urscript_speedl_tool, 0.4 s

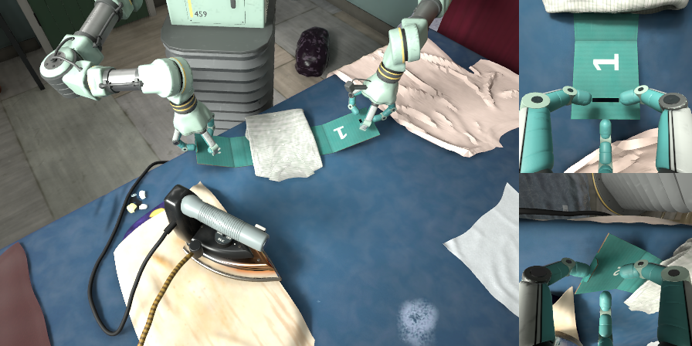R -153 733 645, 18 98 3, 97 -18 16, 46, tips 0 -32 134, 26 15 133, -26 15 132. L 282 722 724, -18 98 -4, -64 -9 76, 46, tips 0 30 133, 26 -15 132, -28 -16 133. Base. Camera 780, -1 80 60, 100 1 0

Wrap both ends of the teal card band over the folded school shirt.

speedl(in_tool([-0.001, 0.018, -0.018, -0.07, -0.01, -0.02]), a=5) # right
rq_move(181) # right
set_thumb([0.000, 0.003, -0.003]) # right
set_index([0.000, 0.000, 0.000]) # right
set_middle([0.000, 0.000, 0.000]) # right
speedl(in_tool([0.019, 0.010, -0.023, -0.04, 0.06, 0.02]), a=5) # left
rq_move(182) # left
set_thumb([0.000, 0.000, 0.000]) # left
set_index([0.000, 0.000, 0.000]) # left
set_middle([0.003, 0.002, -0.003]) # left
set_base([0.000, 0.000, 0.000])
